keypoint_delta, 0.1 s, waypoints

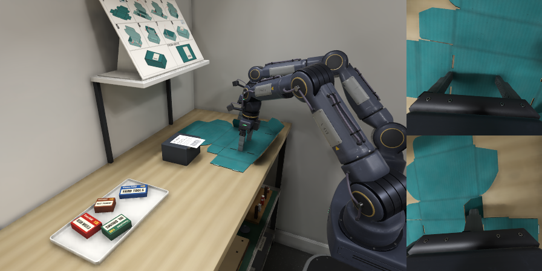R 172 468 1210, -30 95 1, 51 15 85, 0. L 173 512 1032, -10 99 5, 45 0 89, 100. Base. Camera 528, -1 42 91, 100 1 0

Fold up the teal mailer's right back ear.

R495527491489494484493499491 L499514497505500504497501498 B500500500
